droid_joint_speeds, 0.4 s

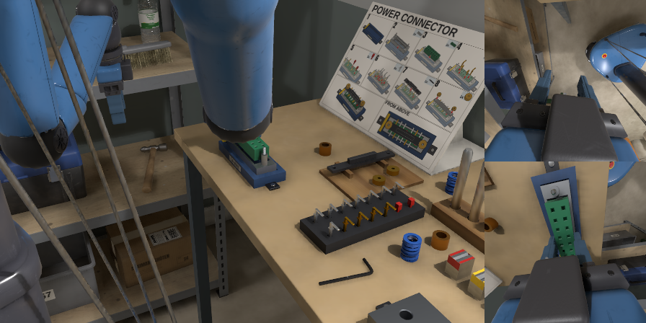R joints -41 31 71 0 -101 153, 484 138 73, 0 1 -100, -93 38 0, 34. L joints 34 -9 129 0 -114 -69, 324 383 105, 9 6 -99, -56 -82 -10, 54. Torso joints 780. Base. Camera -201 -511 545, 62 60 -50, 69 -72 -2

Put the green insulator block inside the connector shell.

[0.00, 0.01, -0.11, -0.01, 0.08, 0.00, 1.00, 0.00, 0.00, 0.00, 0.00, 0.00, 0.00, 0.43, 0.000, 0.000, 0.000, 0.000]
